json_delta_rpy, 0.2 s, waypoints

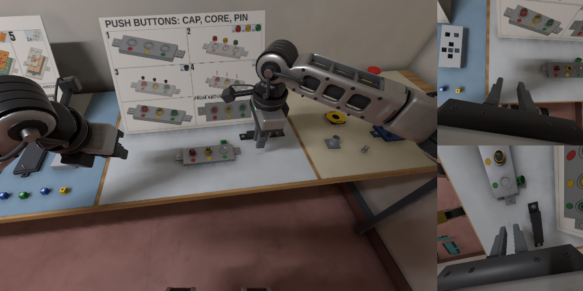R 463 -104 55, 0 0 -100, 99 11 0, 15. L 385 226 100, 41 -3 -91, -8 -100 0, 31. Base. Head 0 50. Camera 117 0 445, 64 0 -77, 0 -100 0

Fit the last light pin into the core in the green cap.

{"right": {"position": {"x": 4.0, "y": 9.0, "z": 9.0}, "rotation": {"roll": 0.0, "pitch": 0.0, "yaw": -7.0}, "grip": 0.16}, "left": {"position": {"x": 0.1, "y": 0.0, "z": 0.0}}}
